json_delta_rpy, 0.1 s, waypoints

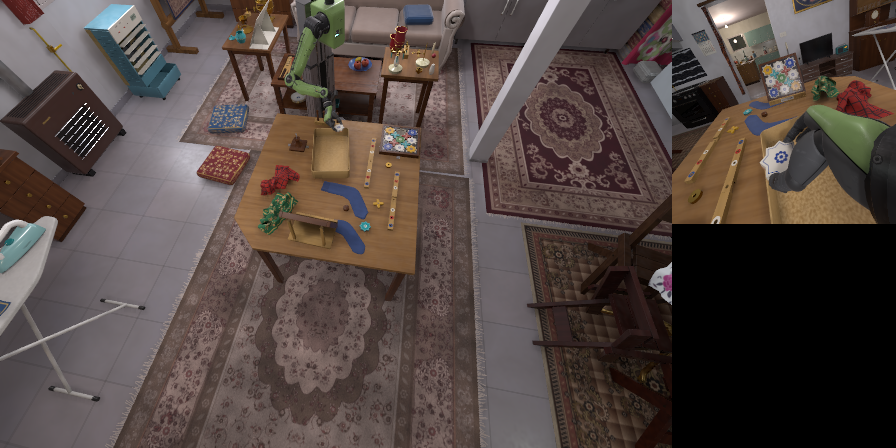R 539 -447 203, 75 15 -65, 19 -98 0, 32, tips 14 15 124, 15 79 125, 6 45 63, -10 43 55. Base. Camera 1553 -1476 1482, -36 34 -87, 72 69 -3

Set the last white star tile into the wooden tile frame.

{"arm": {"position": {"x": 0.0, "y": -1.5, "z": -0.5}, "rotation": {"roll": -0.2, "pitch": -0.2, "yaw": -0.1}, "grip": 0.18, "thumb": {"thumb_x": 0.9, "thumb_y": 18.0, "thumb_z": -2.9}, "index": {"index_x": 1.9, "index_y": -17.5, "index_z": -2.8}, "middle": {"middle_x": 0.0, "middle_y": 0.1, "middle_z": 0.0}, "ring": {"ring_x": 0.0, "ring_y": 0.0, "ring_z": -0.1}}, "base": {"forward": -31.5, "left": -1.0, "turn_left": 3.8}}
